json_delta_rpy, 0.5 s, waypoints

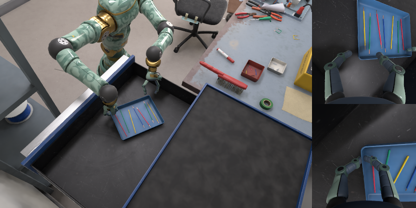R 355 -441 19, -7 1 -100, 51 86 -3, 0, tips 0 -5 95, 0 3 95. L 444 -265 58, 31 -54 -78, -54 -78 32, 41, tips 0 26 96, 0 -26 96. Camera 725 -750 848, -24 48 -84, 84 54 7

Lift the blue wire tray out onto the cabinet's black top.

{"right": {"position": {"x": -0.2, "y": -0.5, "z": 0.0}, "rotation": {"roll": -0.1, "pitch": 0.2, "yaw": 0.0}, "thumb": {"thumb_x": 0.0, "thumb_y": 31.1, "thumb_z": -31.7}, "index": {"index_x": 0.0, "index_y": -36.0, "index_z": -53.0}}, "left": {"position": {"x": 4.5, "y": -3.1, "z": -13.1}, "rotation": {"roll": 0.0, "pitch": -0.4, "yaw": -0.5}, "grip": 0.37, "thumb": {"thumb_x": 0.0, "thumb_y": -5.0, "thumb_z": 0.0}, "index": {"index_x": 0.0, "index_y": 5.0, "index_z": 0.0}}}
